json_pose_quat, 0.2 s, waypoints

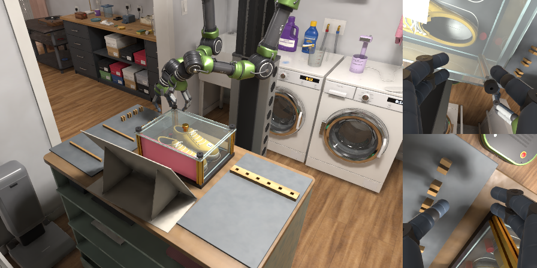R 385 -261 956, -4 5 -100, -55 83 6, 53, tips 0 -36 145, 12 34 147, -12 34 147. L 481 -100 1069, 0 -4 -100, 21 -98 4, 53, tips 0 35 145, 12 -35 147, -12 -34 147. Base. Camera 1463 703 1748, -69 -47 -55, -56 83 0
{"right": {"position": [0.385, -0.261, 0.956], "rotation": [0.010, 0.288, -0.957, -0.030], "gripper": 0.053, "thumb": [0.000, -0.036, 0.145], "index": [0.012, 0.034, 0.147], "middle": [-0.012, 0.034, 0.147]}, "left": {"position": [0.481, -0.100, 1.069], "rotation": [0.021, 0.994, 0.106, -0.001], "gripper": 0.053, "thumb": [0.000, 0.035, 0.145], "index": [0.012, -0.035, 0.147], "middle": [-0.012, -0.034, 0.147]}, "base": [0.000, 0.000, 0.000]}

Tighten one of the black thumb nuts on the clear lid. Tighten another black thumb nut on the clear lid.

{"right": {"position": [0.451, -0.250, 0.995], "rotation": [0.013, 0.379, -0.925, -0.040], "gripper": 0.054, "index": [0.012, 0.035, 0.147], "middle": [-0.012, 0.035, 0.147]}, "left": {"position": [0.527, -0.040, 1.073], "rotation": [-0.002, 0.976, 0.217, -0.001], "middle": [-0.012, -0.035, 0.146]}}
